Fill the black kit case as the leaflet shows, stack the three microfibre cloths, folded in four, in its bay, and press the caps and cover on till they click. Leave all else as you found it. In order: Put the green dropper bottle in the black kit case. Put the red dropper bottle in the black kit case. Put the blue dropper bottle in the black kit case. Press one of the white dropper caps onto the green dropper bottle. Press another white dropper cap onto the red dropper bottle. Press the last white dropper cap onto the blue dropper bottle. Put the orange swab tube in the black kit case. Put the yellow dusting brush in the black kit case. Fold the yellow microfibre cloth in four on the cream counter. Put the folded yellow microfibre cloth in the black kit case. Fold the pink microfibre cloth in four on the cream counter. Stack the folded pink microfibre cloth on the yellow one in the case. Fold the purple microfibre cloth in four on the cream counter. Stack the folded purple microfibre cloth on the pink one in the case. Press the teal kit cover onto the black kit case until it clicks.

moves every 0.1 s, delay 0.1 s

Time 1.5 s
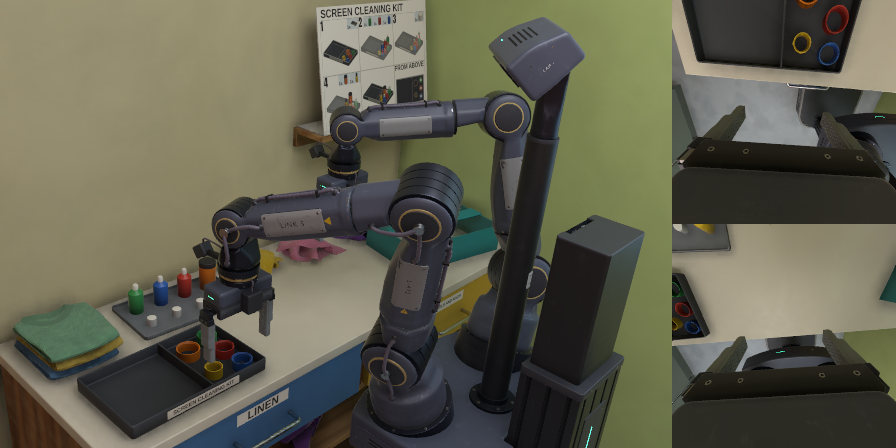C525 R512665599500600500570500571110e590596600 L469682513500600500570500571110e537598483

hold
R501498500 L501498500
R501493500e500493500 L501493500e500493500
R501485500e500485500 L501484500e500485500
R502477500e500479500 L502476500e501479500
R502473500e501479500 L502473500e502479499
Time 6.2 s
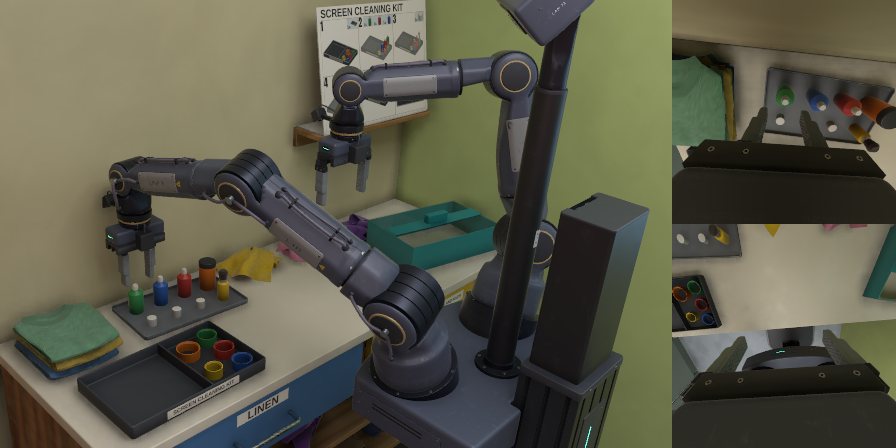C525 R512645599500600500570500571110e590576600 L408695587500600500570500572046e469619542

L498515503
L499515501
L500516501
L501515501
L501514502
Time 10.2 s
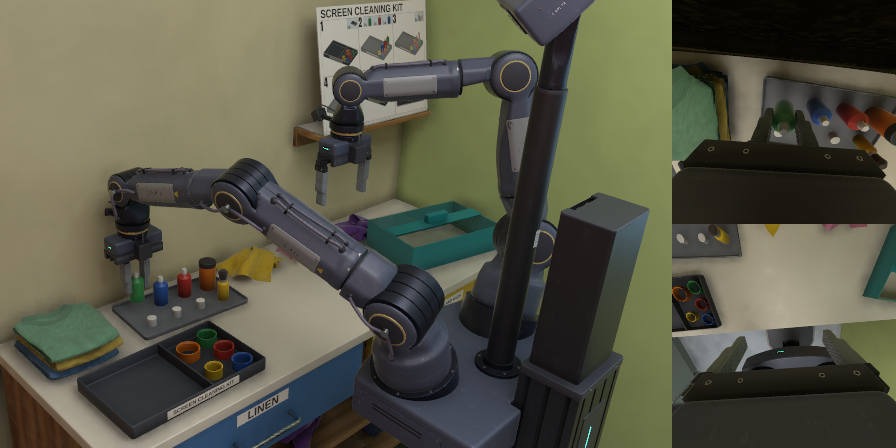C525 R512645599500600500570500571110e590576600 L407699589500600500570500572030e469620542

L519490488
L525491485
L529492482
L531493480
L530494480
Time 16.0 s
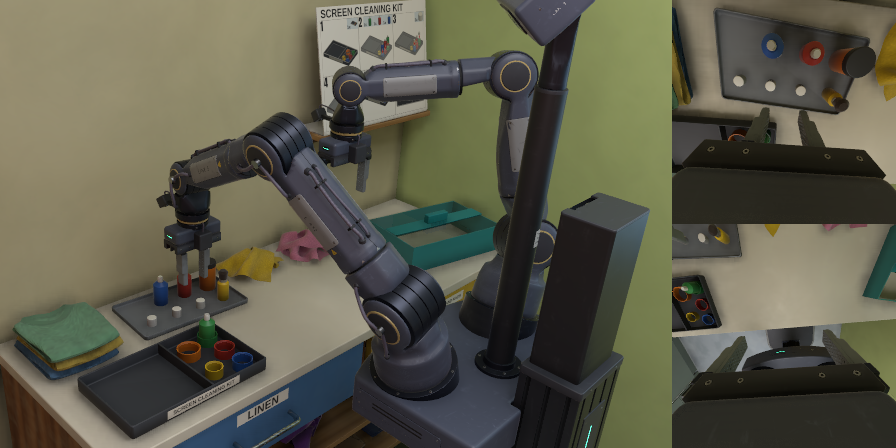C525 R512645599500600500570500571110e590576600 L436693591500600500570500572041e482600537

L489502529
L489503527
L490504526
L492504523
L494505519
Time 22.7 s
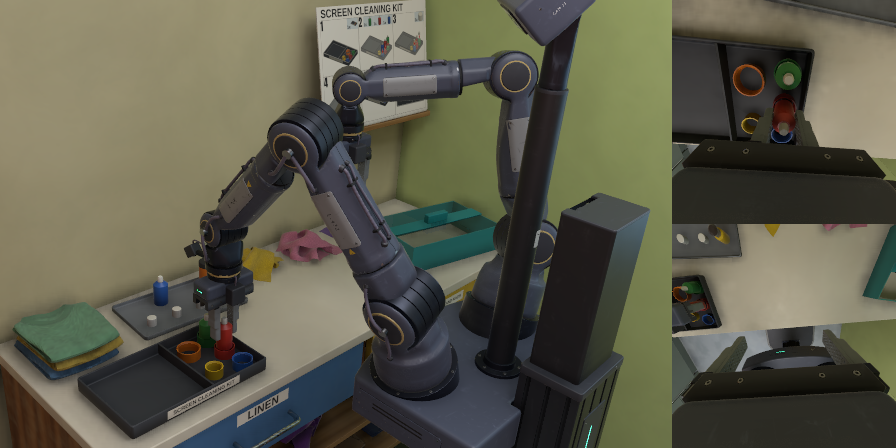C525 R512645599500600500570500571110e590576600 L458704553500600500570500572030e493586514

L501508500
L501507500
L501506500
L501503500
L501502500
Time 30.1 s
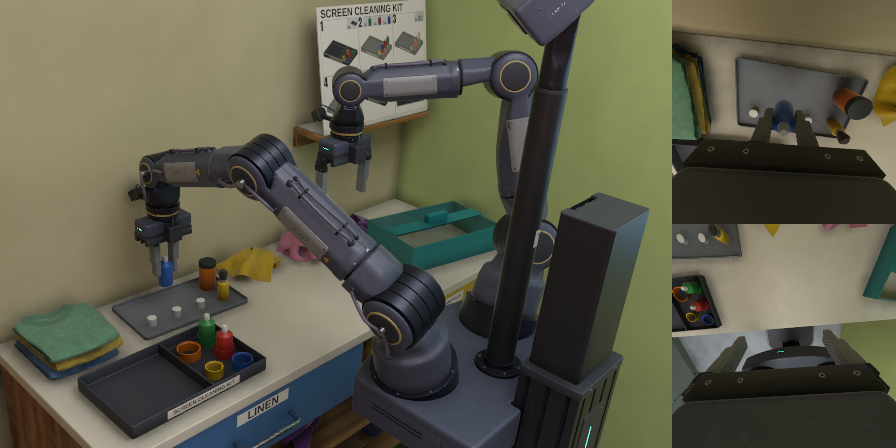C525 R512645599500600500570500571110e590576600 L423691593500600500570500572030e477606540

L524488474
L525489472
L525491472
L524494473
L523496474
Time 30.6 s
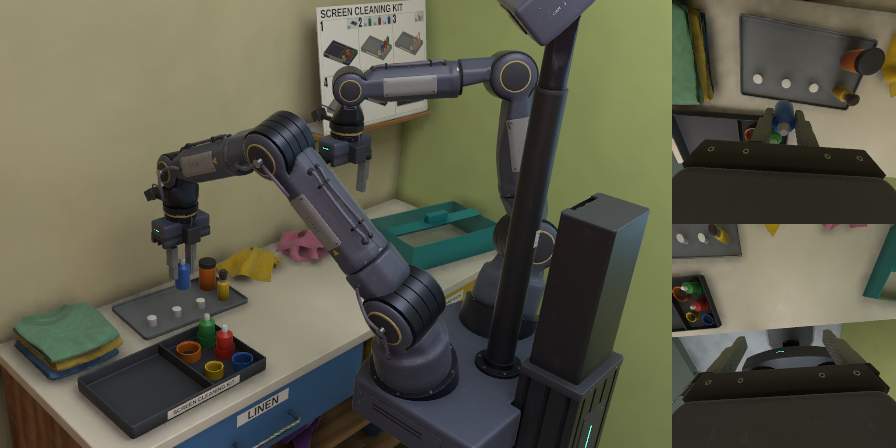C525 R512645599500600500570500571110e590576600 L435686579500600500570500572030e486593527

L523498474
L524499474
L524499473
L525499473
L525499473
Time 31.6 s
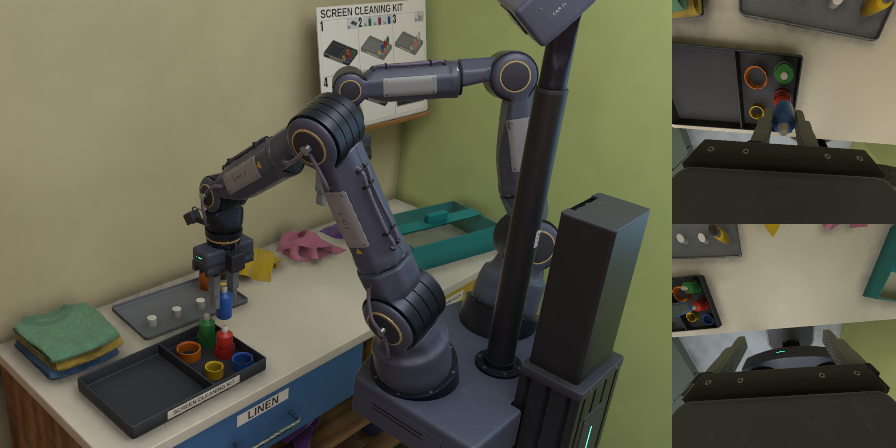C525 R512645599500600500570500571110e590576600 L459686552500600500570500572030e503581506

L515501485
L511502489
L509505492
L507509493
L506513494
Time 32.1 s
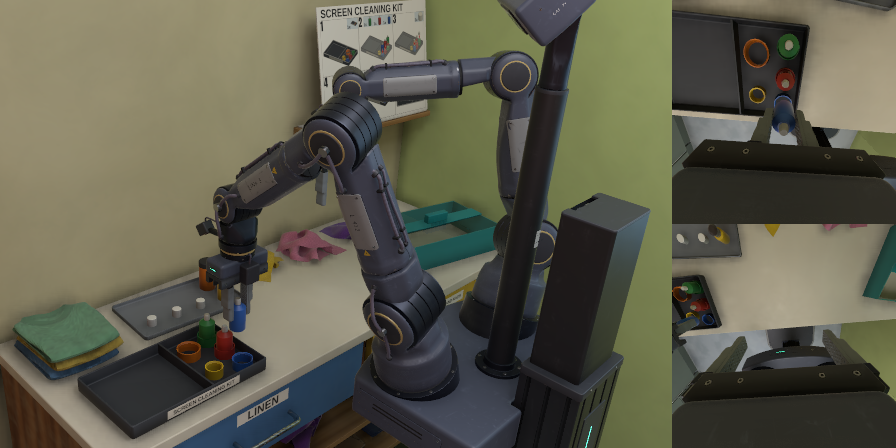C525 R512645599500600500570500571110e590576600 L466688546500600500570500572030e507580502

L506516494
L505517495
L504517496
L503516498
L503514499
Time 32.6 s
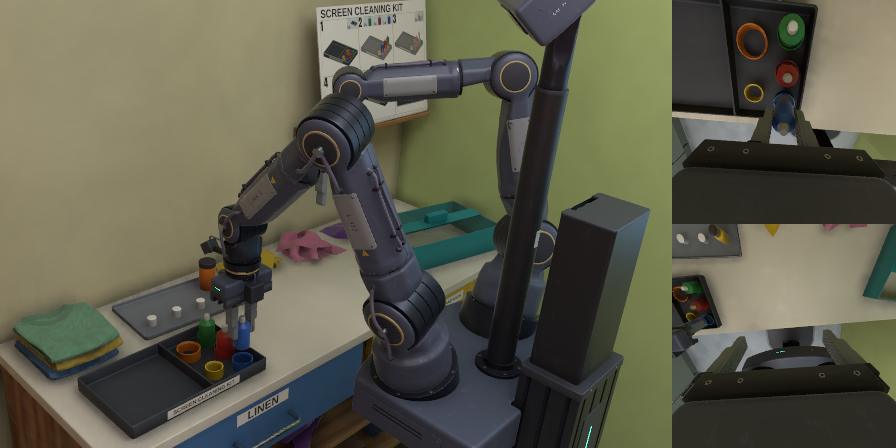C525 R512645599500600500570500571110e590576600 L467697543500600500570500572030e503581505

L502511500
L501509500
L501509499
L501509499
L501508500
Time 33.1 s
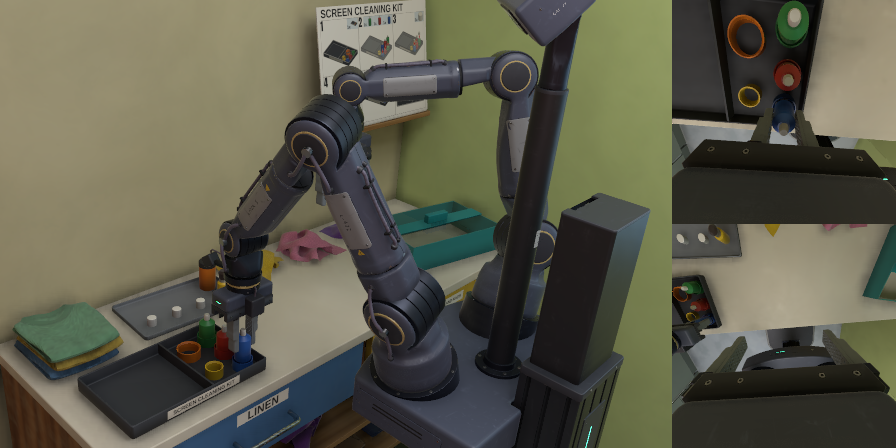C525 R512645599500600500570500571110e590576600 L468704543500600500570500572030e499583508

L502507500
L501506500
L501505500
L501503500
L501501500
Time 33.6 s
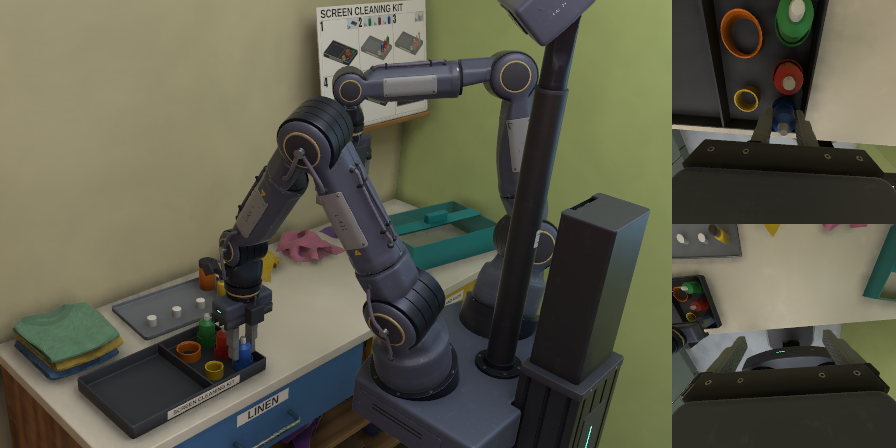C525 R512645599500600500570500571110e590576600 L468707543500600500570500572030e497584510

hold
hold
hold
L501500500
L501499500500500501512
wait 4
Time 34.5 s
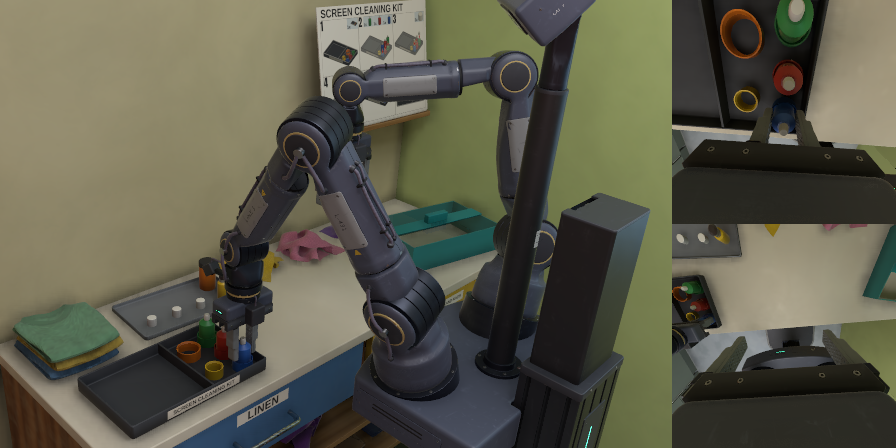C525 R512645599500600500570500571110e590576600 L468707543499600500570501572042e497584510

hold
L501498500
L501493500
L501487500
L501481500
L500477501
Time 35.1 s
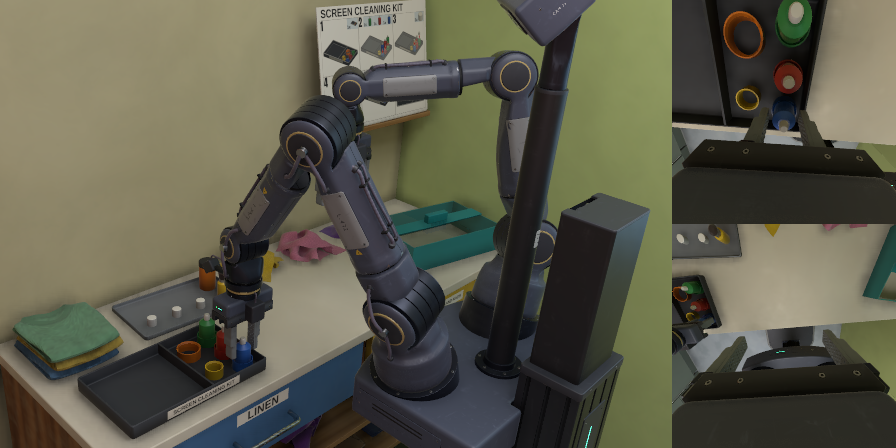C525 R512645599500600500570500571110e590576600 L468704543499600499570501572042e500582507

L500477501
L499480502500500500494
L494487505
L487492509
L478495515
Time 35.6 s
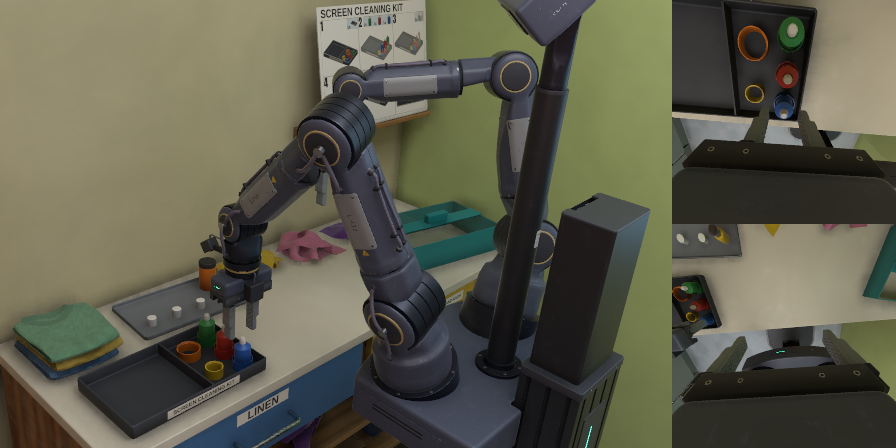C525 R513645599500600500570500571110e590576600 L465694545499600500570501572042e503581505

L470496520
L464497525
L461497526500500500494
L464497525
L467498523
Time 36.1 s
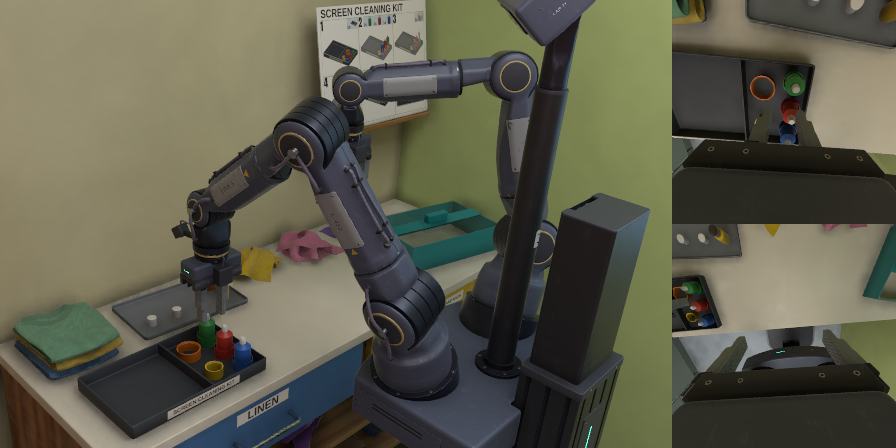C525 R512645599500600500570500571110e590576600 L448693556500600499570500572034e492587515

L470500522
L472503520
L474506519
L473508519
L475510518
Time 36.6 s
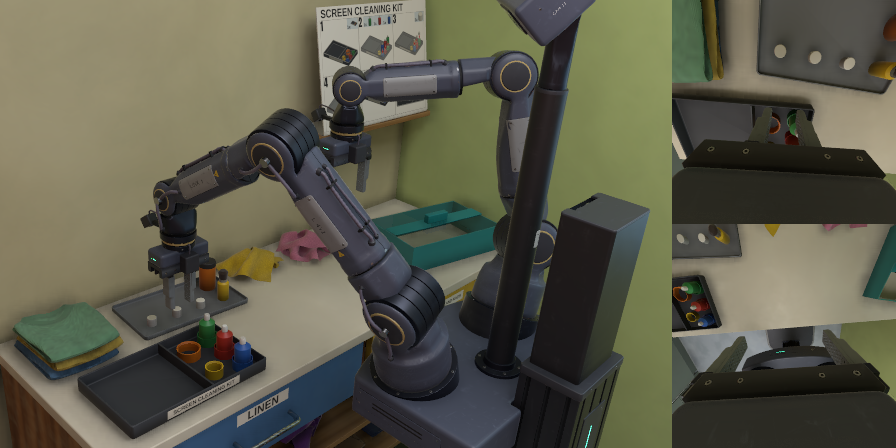C525 R512645599500600500570500571110e590576600 L432695567500600499570500572034e482596525

L476511518
L479512516
L482513514
L487513510
L491512507
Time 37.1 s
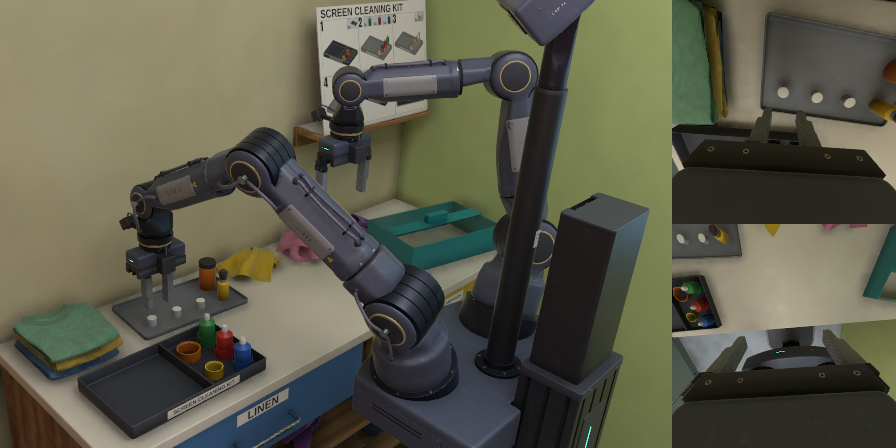C525 R512645599500600500570500571110e590576600 L420701575500600499570500572034e474606533

L495512504
L498512502
L499513501
L500513501
L501513500
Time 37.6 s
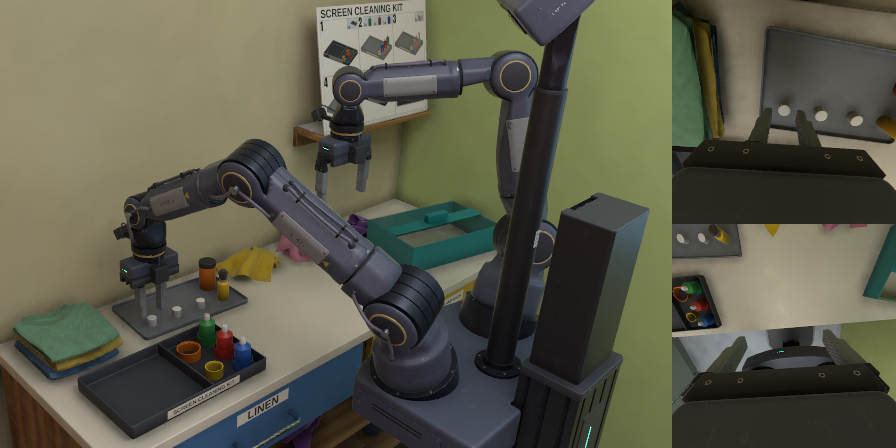C525 R512645599500600500570500571110e590576600 L417708577500600499570500572034e471611535

L501512500
L500508500
L500506500
hold
hold
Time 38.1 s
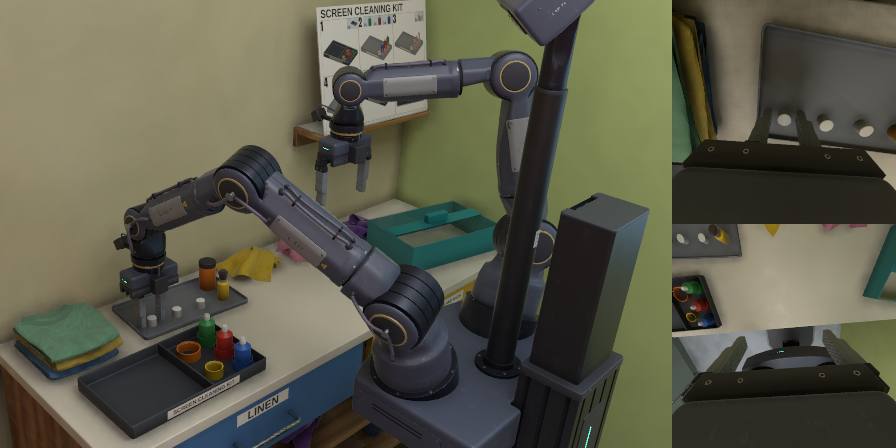C525 R512645599500600500570500571110e590576600 L417714577500600499570500572034e470614536

hold
L502498500
L502499500500500500466
L502499500
hold
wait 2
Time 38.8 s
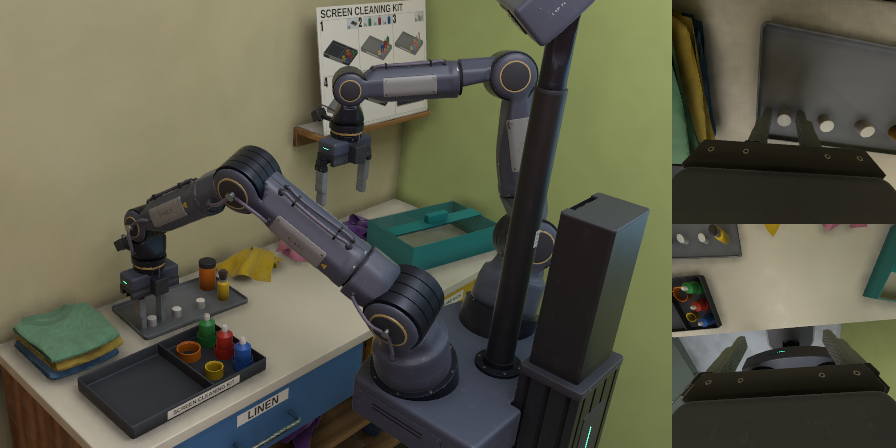C525 R512645599500600500570500571110e590576600 L417714577500600499570500572024e470613536

hold
L501498500
L502495500
L502491500
L503486499
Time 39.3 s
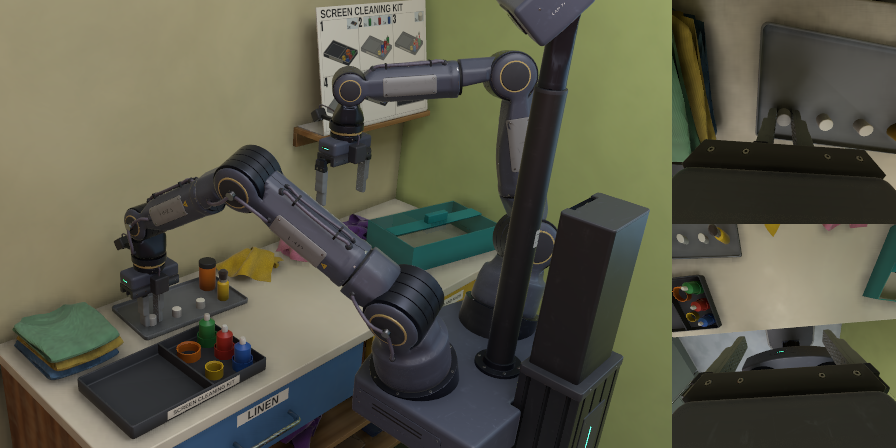C525 R512645599500600500570500571110e590576600 L417712577500600500570500572021e471612536

L503483498e503492493
L504480498
L504480497
L508480497
L512481495
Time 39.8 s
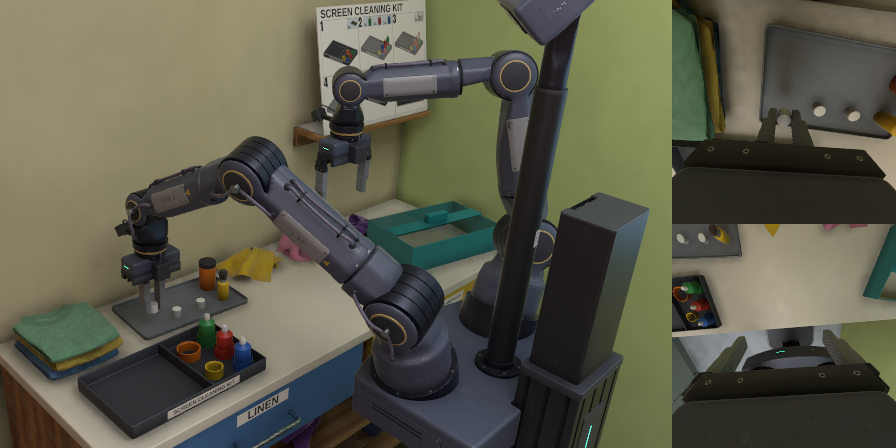C525 R512645599500600500570500571110e590576600 L419703576500600500570500572021e473607533

L517481492
L522480489
L525480488
L526483488
L526487489
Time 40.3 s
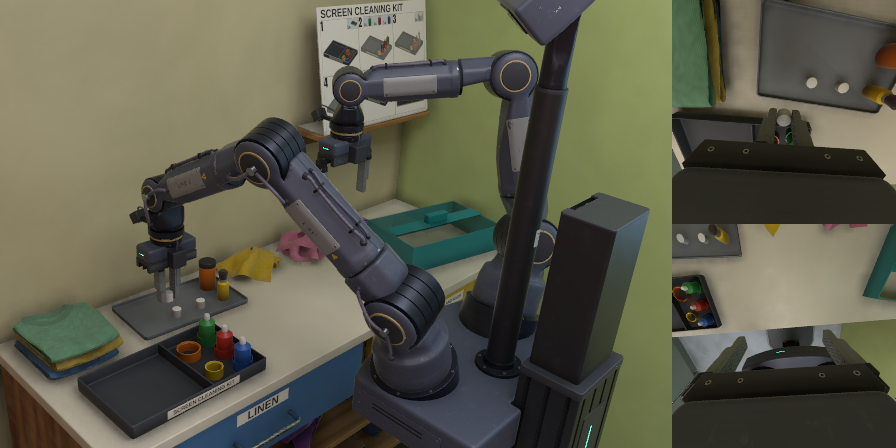C525 R512645599500600500570500571110e590576600 L430693571500600500570501572021e482596526

L523492490
L521497490
L520500490
L520503491
L520505491
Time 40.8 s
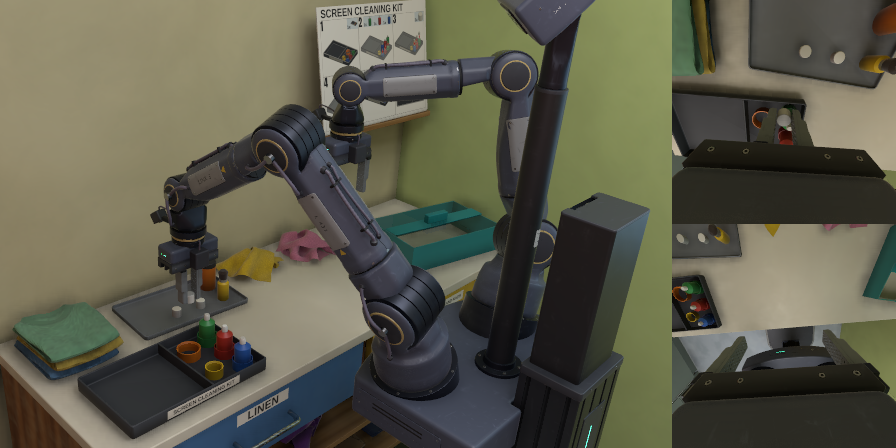C525 R512645599500600500570500571110e590576600 L441692566500600500570500572021e488590520

L519506492
L516505492
L512504494
L509503496
hold
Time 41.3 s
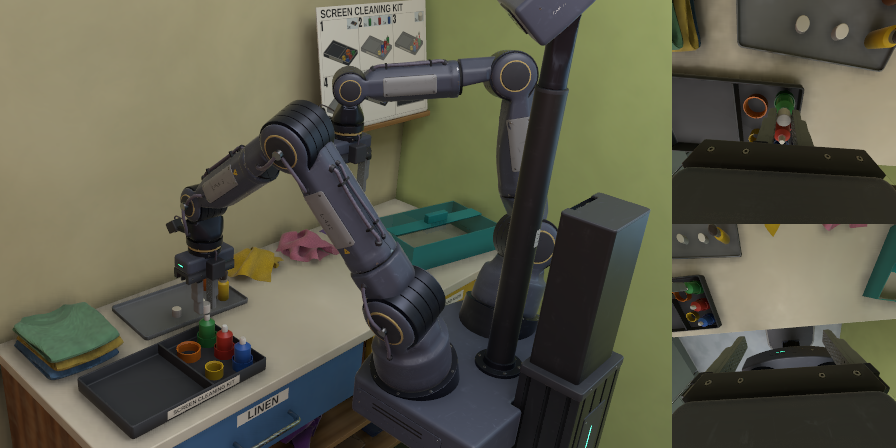C525 R512645599500600500570500571110e590576600 L448695563500600500570500572021e491588518

hold
hold
L501500500
L501502500
L501504500
L501505500
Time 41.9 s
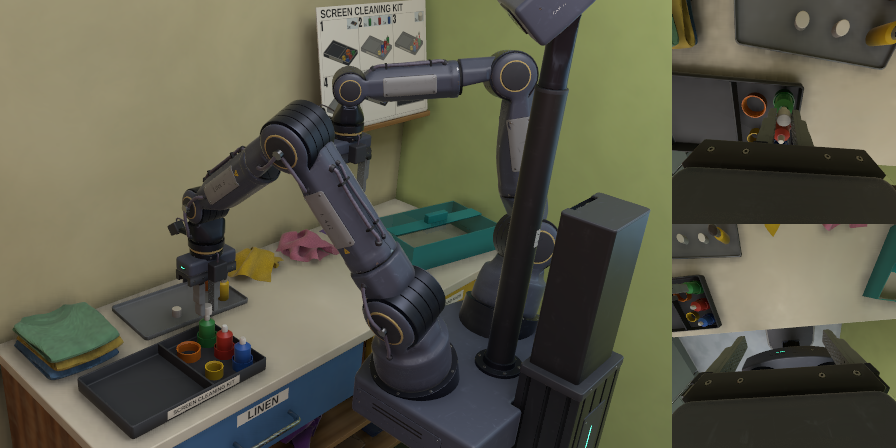C525 R512645599500600500570500571110e590576600 L448696562500600499570500572021e490588519

L501505500
L501505499
L501505499
L501504500
L501503500
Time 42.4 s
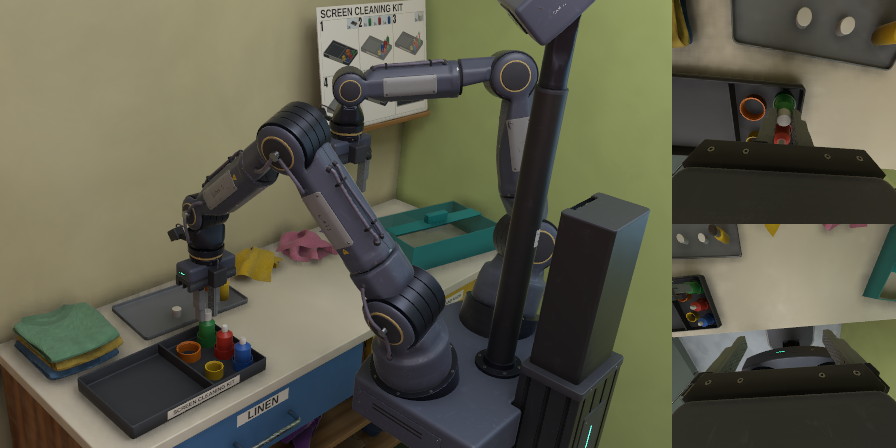C525 R512645599500600500570500571110e590576600 L448699562500600499570500572021e489589520

L501504500
L501506500
L501508500
L501509500
L502509500
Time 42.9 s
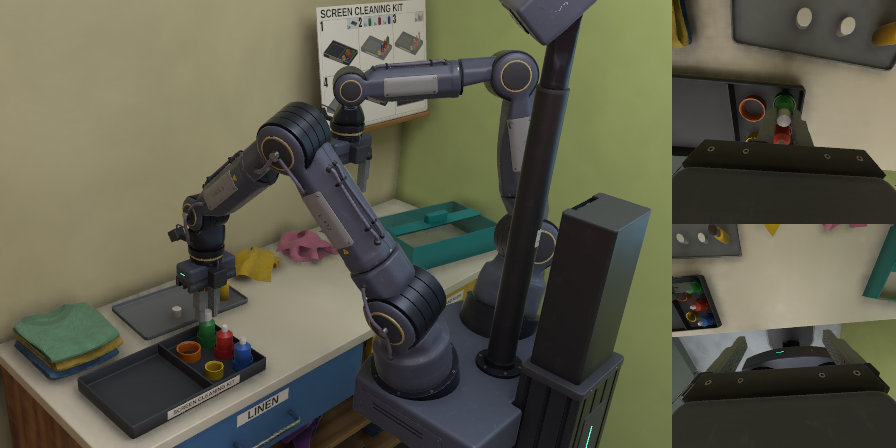C525 R513645599500600500570500571110e590576600 L448700562500600499570501572021e488589520

hold
L502507500
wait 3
L502505499
L502503499
L502500499
L502497500500500500500
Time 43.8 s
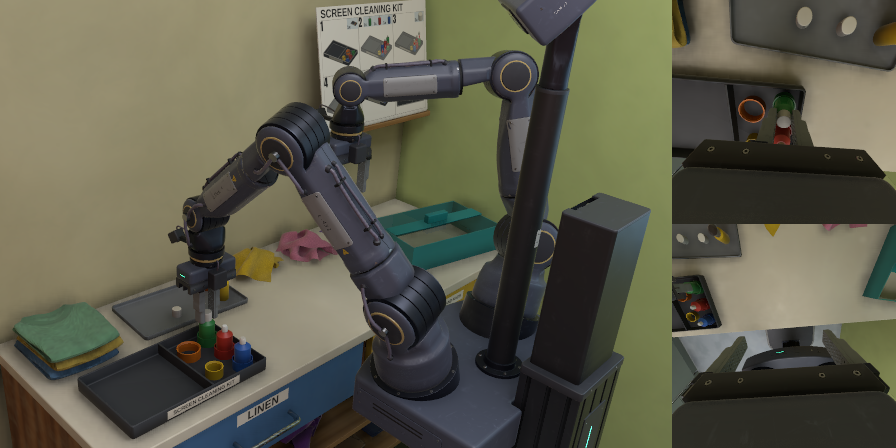C525 R512645599500600500570500571110e590576600 L448700563500600500570500572021e488589520

L502495500
L501494500
hold
L501498500
hold
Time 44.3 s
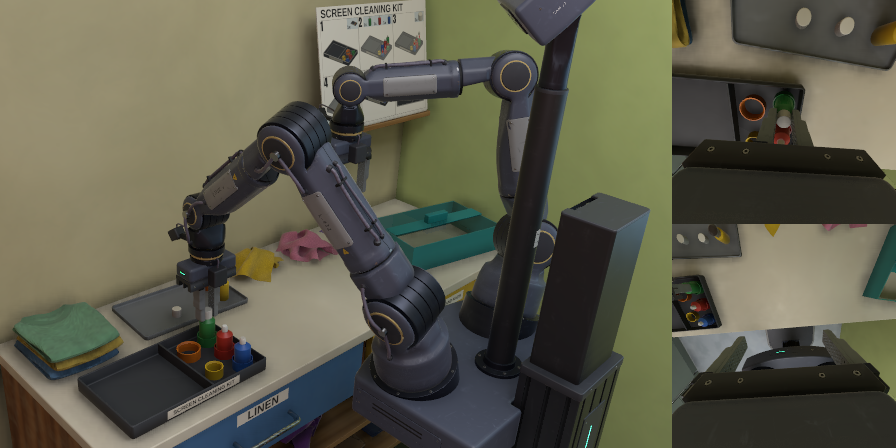C525 R512645599500600500570500571110e590576600 L448699562500600500570500572021e489589519

hold
L501500500
L501502500
L501503500
L501503499500500500513
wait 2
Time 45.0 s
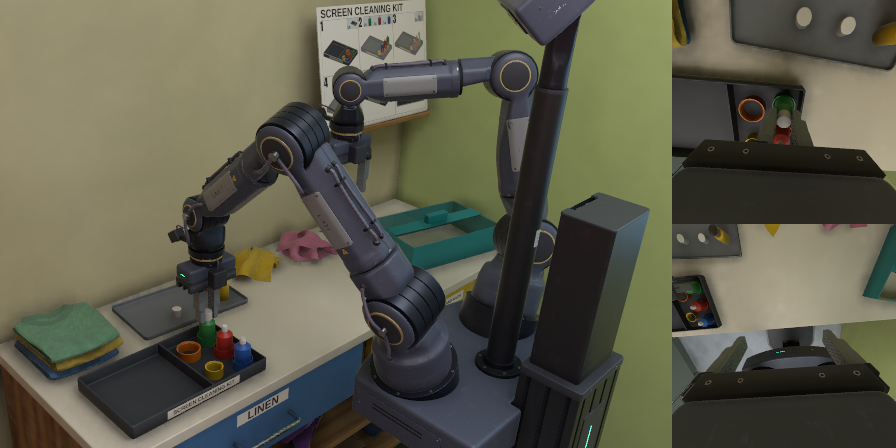C525 R512645599500600500570500571110e590576600 L448700562500600500570500572021e489589520

hold
hold
hold
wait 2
L501493501
L501486501
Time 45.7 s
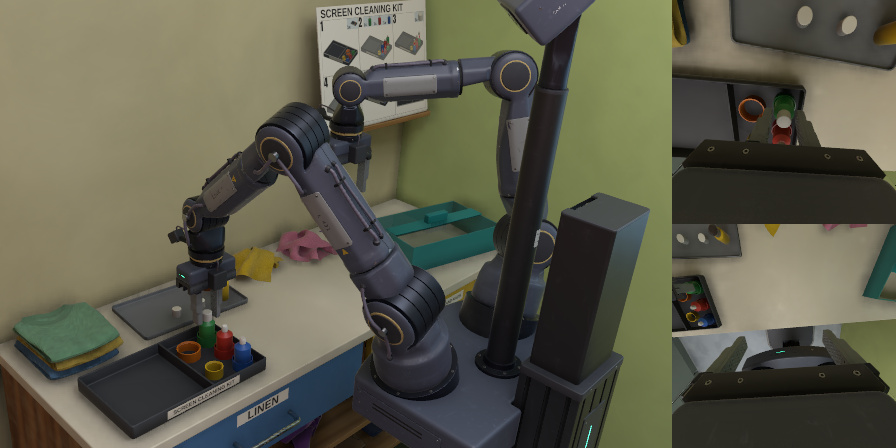C525 R512645599500600500570500571110e590576600 L448700562500600500570500572034e489589520

L500481502
L498483503
L492489511
L486496519
L481500527
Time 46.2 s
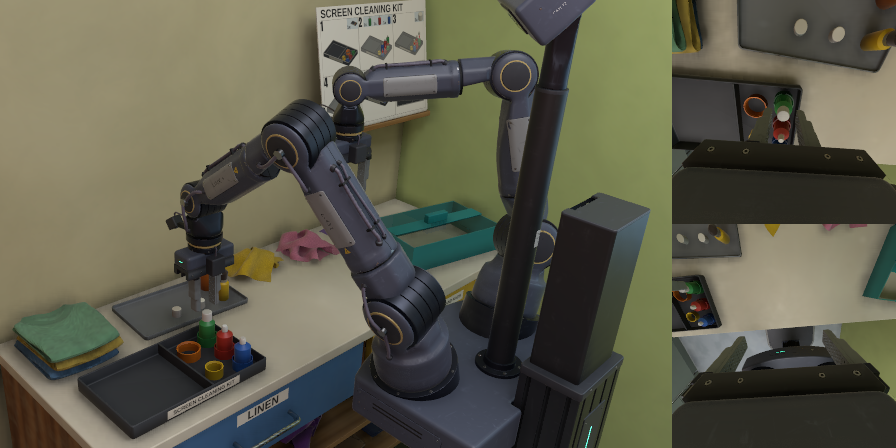C525 R513645599500600500570500571110e590576600 L445693566500600500570500572034e489589521

L478500530
L479503529
L481508526
L483515523
L485520520
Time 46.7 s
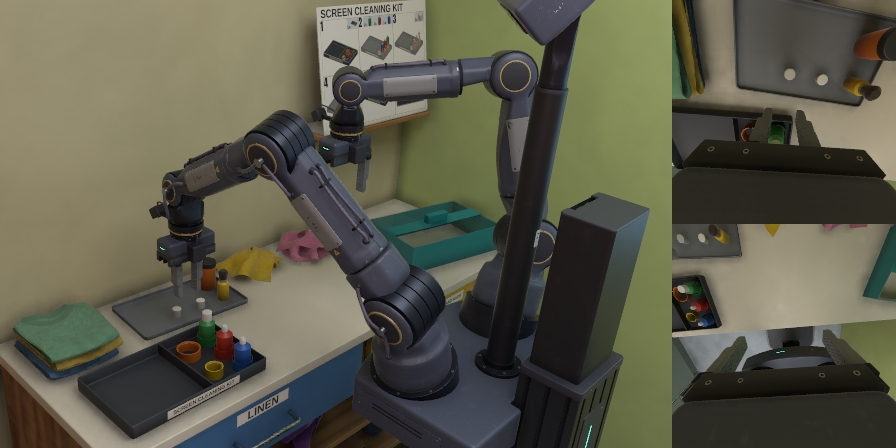C525 R512645599500600500570500571110e590576600 L434696580500600499570500572034e481599533

L488521516
L492520512
L496516507
L499514503
L500513501
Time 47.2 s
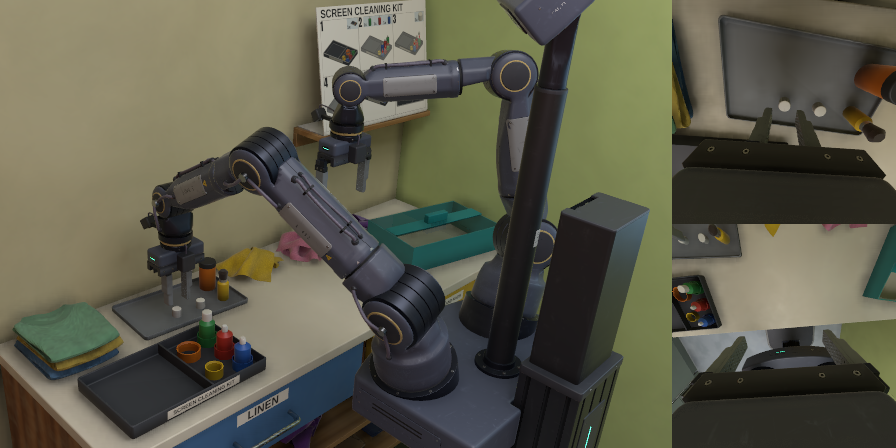C525 R512645599500600500570500571110e590576600 L429706586500600500570500572034e476607539

L500513501
L500512501
L500511500
L500507500
L501504500
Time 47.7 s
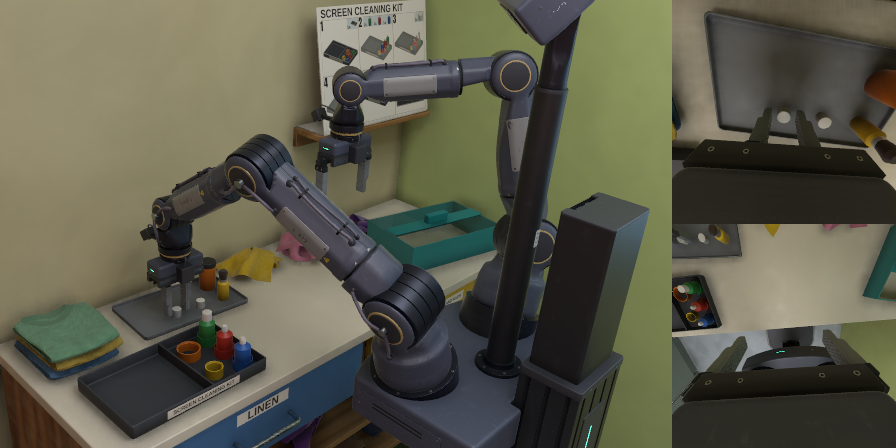C525 R512645599500600500570500571110e590576600 L428713587500600500570500572034e474610541

hold
hold
hold
L501499500500500500466
hold
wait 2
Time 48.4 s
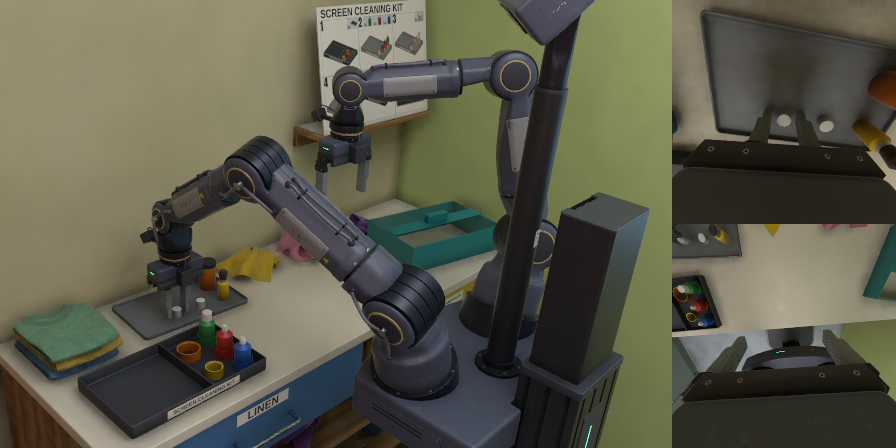C525 R512645599500600500570500571110e590576600 L428714587500600500570500572032e474610541

hold
hold
hold
L501495499
L502491499
L502485499
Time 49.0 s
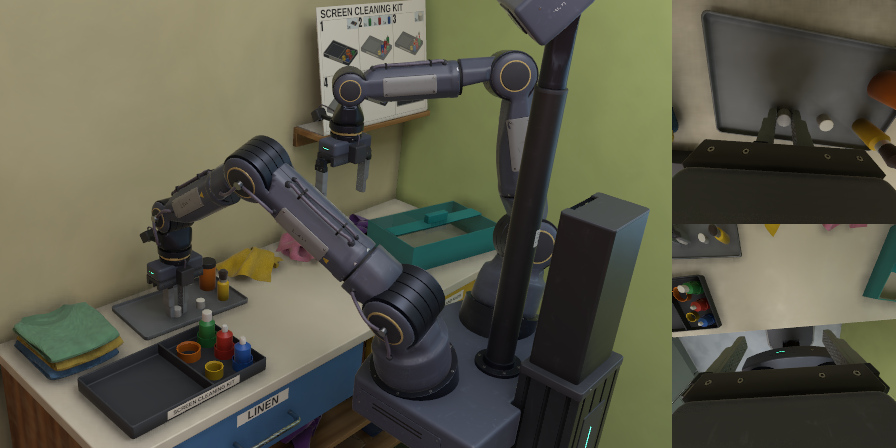C525 R512645599500600500570500571110e590576600 L428712587500600500570500572021e474609540

L503481498
L503479498
L504479497
L505480495
L508480491
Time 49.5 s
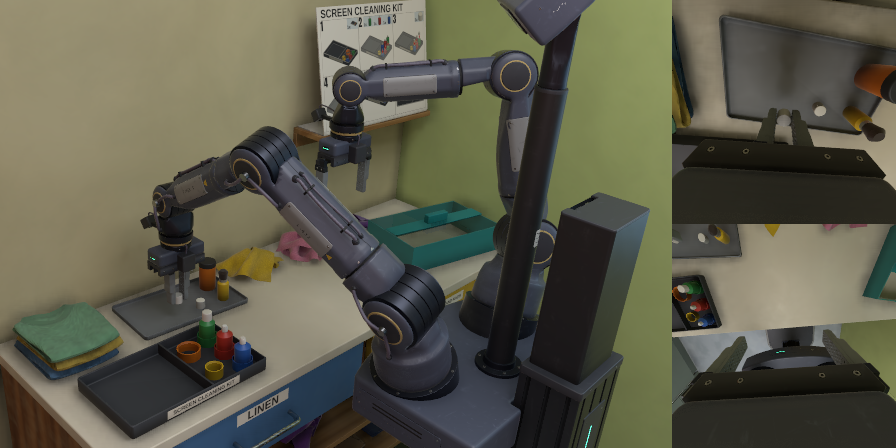C525 R512645599500600500570500571110e590576600 L430702585500600500570500572021e478604537

L512479487
L515478483
L517480480
L518483479
L519487479
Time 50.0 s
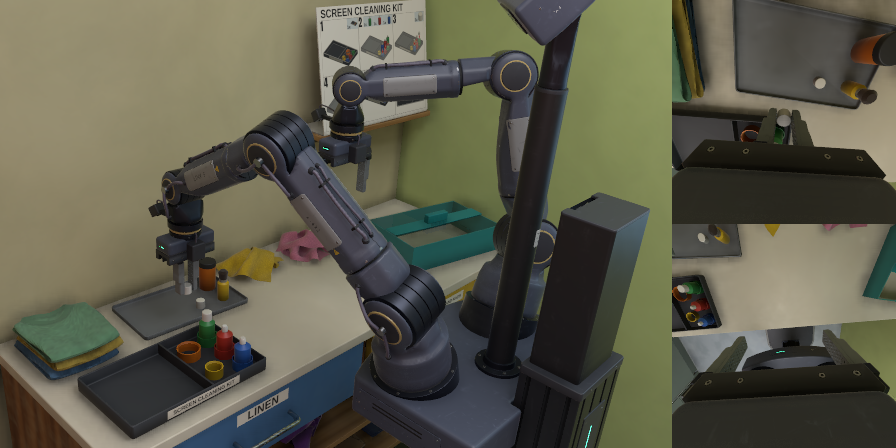C525 R512645599500600500570500571110e590576600 L437692577500600500570500572021e484594528

L519491479
L519495479
L520498478
L522500475
L522500475
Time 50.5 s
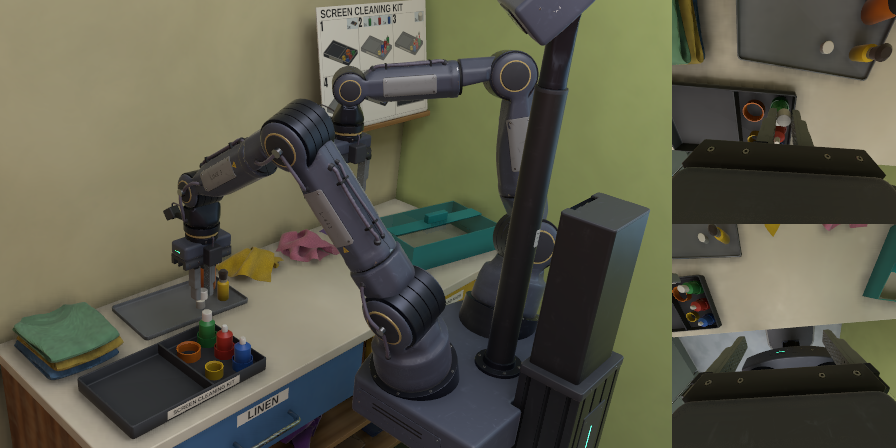C525 R512645599500600500570500571110e590576600 L447690565500600500570500572021e492587519

L522501475
L520501477
L516502482
L512502486
L509503491
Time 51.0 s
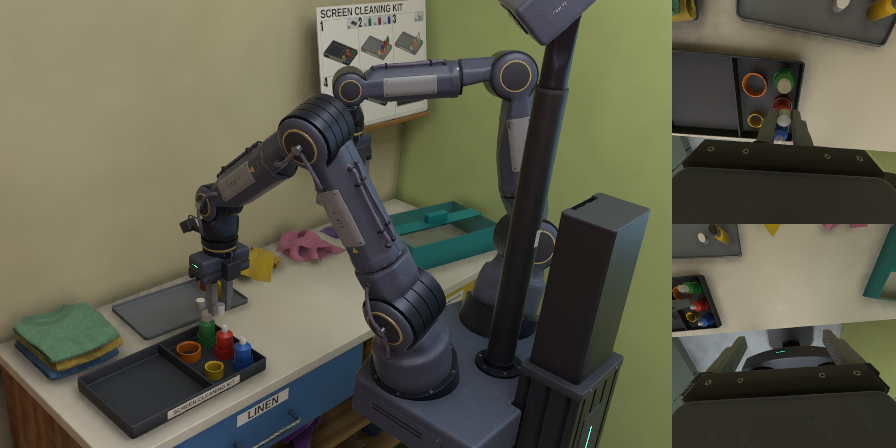C525 R512645599500600500570500571110e590576600 L456692555500600500570500572021e498583511

L506504495
L504506497
L503507497
L503506498
L502504499
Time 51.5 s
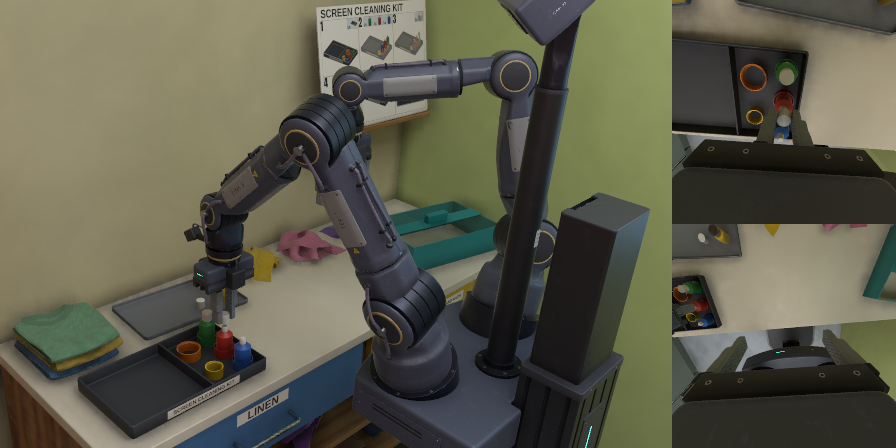C525 R512645599500600500570500571110e590576600 L458695553500600500570500572021e498583511

hold
hold
hold
L501500499
L501502499
L501504500
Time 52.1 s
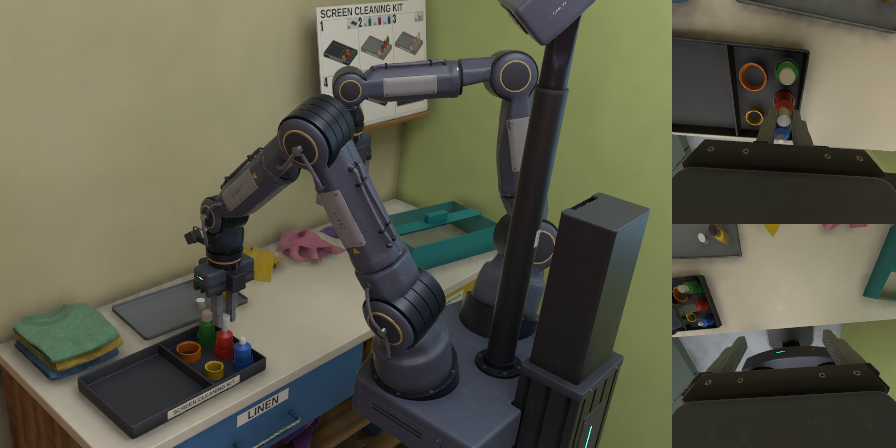C525 R512645599500600500570500571110e590576600 L458696553500600500570500572021e497583511

L502505500
L502505500
L501505499
L501504499
L501504500
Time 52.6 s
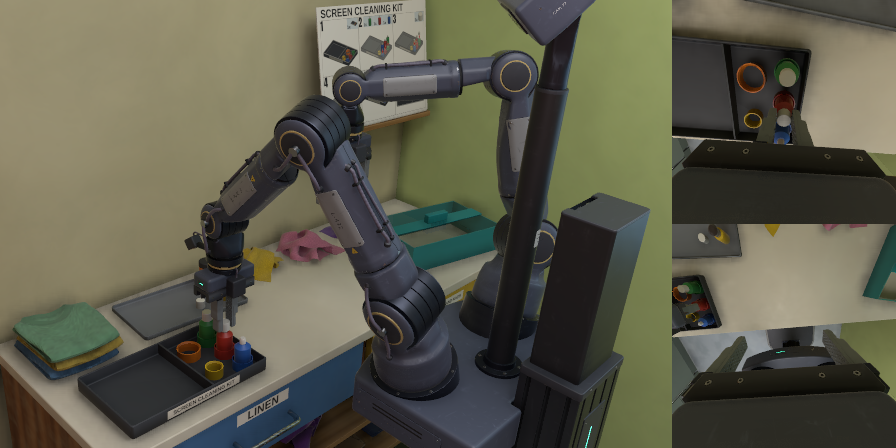C525 R512645599500600500570500571110e590576600 L458699553500600500570500572021e496584513

L501504500
L501505500
L501506500
L501508500
L501509499
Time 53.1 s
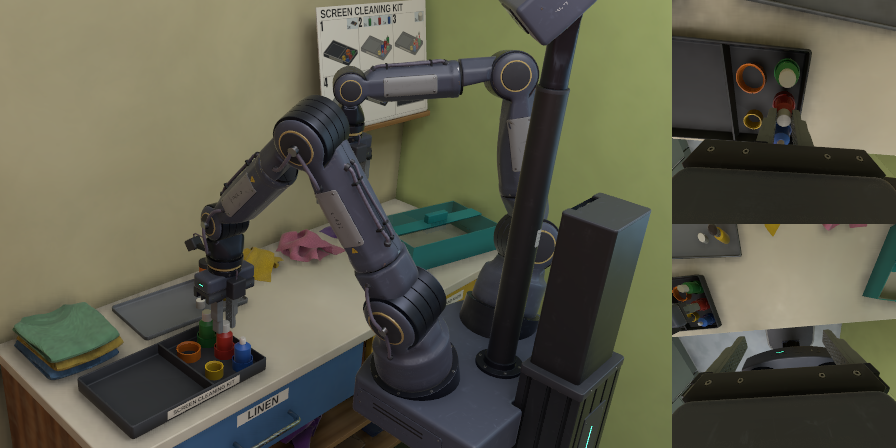C525 R513645599500600500570500571110e590576600 L458699553500600500570500572021e495584513

L502509499
L502508499
hold
hold
hold
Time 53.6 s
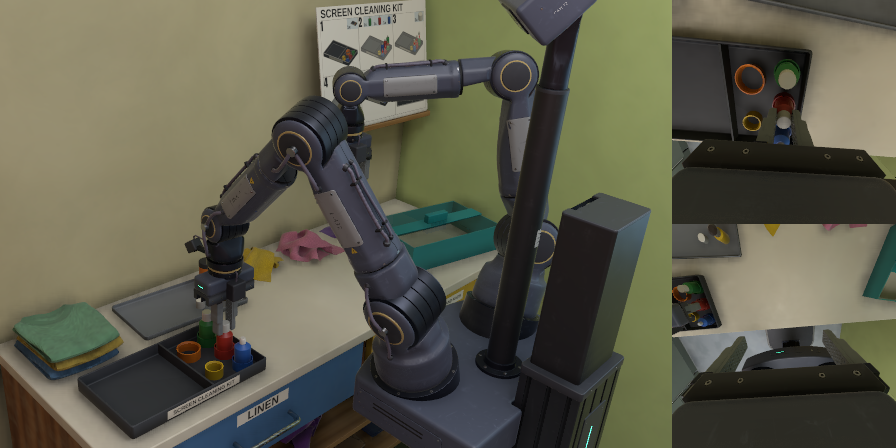C525 R513645599500600500570500571110e590576600 L458700553500600500570500572021e495585514

hold
L502505499
L502503499
L502500499
L502498499
L502496499
L501495499
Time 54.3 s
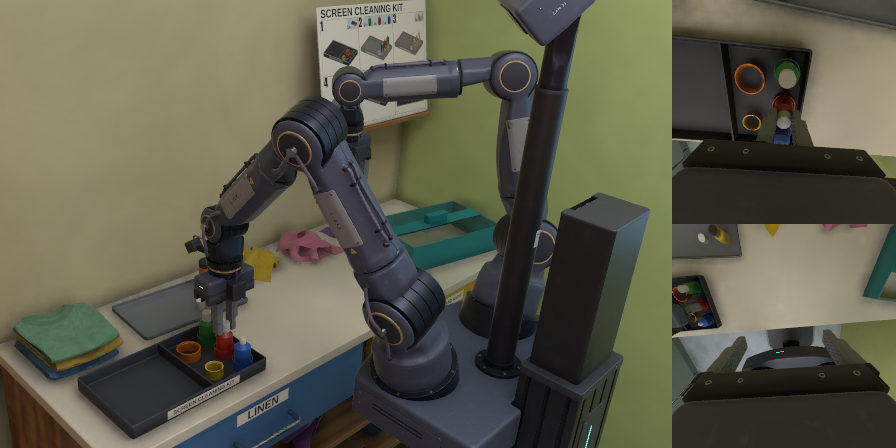C525 R512645599500600500570500571110e590576600 L458700553500600500570500572020e495584513

L501496500
hold
hold
hold
L501497500
L501494500
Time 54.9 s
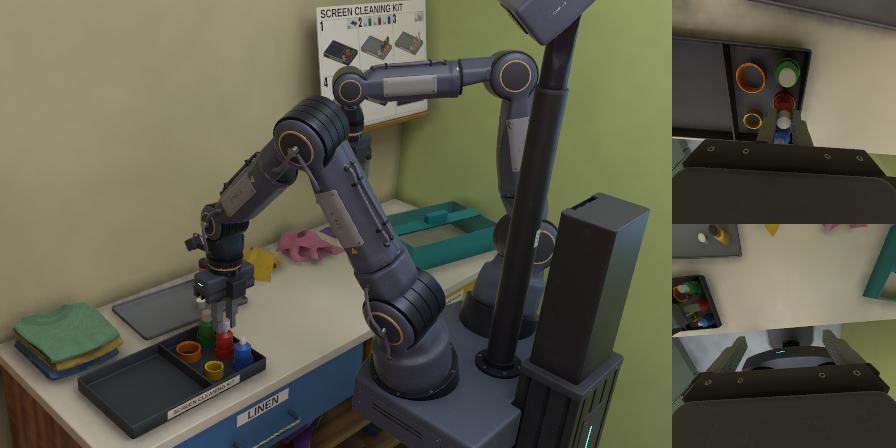C525 R512645599500600500570500571110e590576600 L458699553500600500570500572020e496584513

L501492500
L501494500
L501498500
L501502500
L501506500
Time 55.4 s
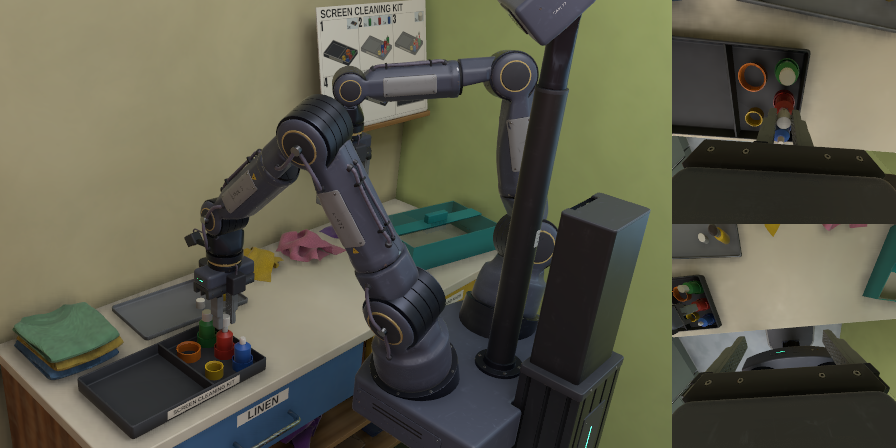C525 R512645599500600500570500571110e590576600 L458697553500600500570500572020e497584512

L501507499
L501507499
L501505500500500500510
L501502500
hold
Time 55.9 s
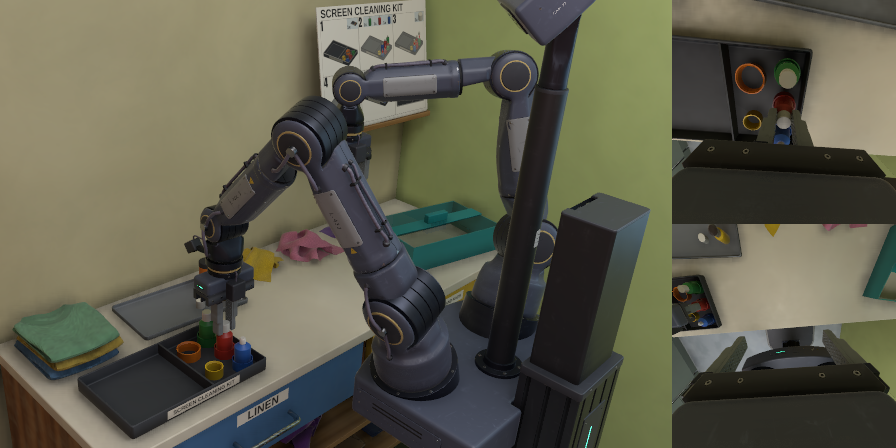C525 R512645599500600500570500571110e590576600 L458700553500600500570500572020e495585513

hold
hold
hold
hold
L501494500
L501489500
